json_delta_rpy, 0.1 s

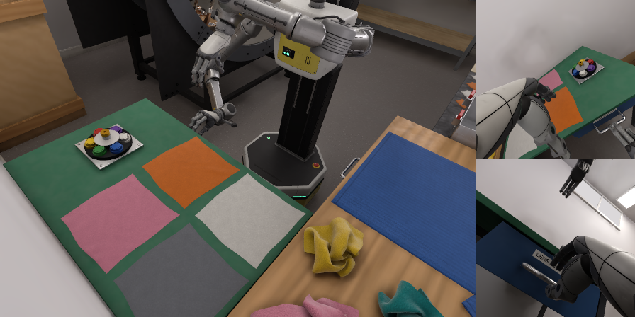R 613 -176 740, 91 -1 -42, 42 -1 91, 40, tips 14 23 134, 25 79 135, 7 79 135, -11 44 71. L 623 -72 1075, 0 0 -100, -100 0 0, 104, tips 9 10 133, 25 -112 135, 6 -113 135, -11 -113 131. Base. Camera 1260 582 1593, -55 -43 -71, -65 75 6

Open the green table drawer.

{"right": {"position": {"x": 6.5, "y": -0.2, "z": -2.7}, "grip": 0.33, "thumb": {"thumb_x": -0.9, "thumb_y": -5.2, "thumb_z": 1.0}, "middle": {"middle_x": 0.0, "middle_y": 0.4, "middle_z": 1.0}, "ring": {"ring_x": 0.0, "ring_y": -1.0, "ring_z": 2.0}}}
